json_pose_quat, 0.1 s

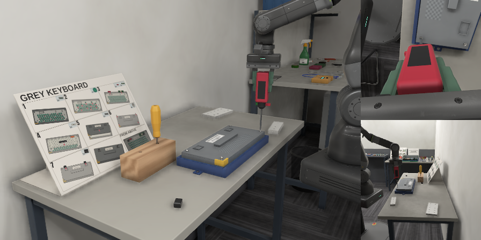R 351 102 210, 0 0 -100, 88 48 0, 42. Base. Camera -374 1085 448, 74 -61 -28, -64 -77 -2
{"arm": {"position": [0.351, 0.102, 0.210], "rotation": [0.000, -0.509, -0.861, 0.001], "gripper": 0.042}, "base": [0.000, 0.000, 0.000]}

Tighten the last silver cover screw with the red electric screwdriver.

{"arm": {"position": [0.351, 0.102, 0.218], "rotation": [-0.001, -0.509, -0.861, 0.001], "gripper": 0.028}, "base": [0.000, 0.000, 0.001]}
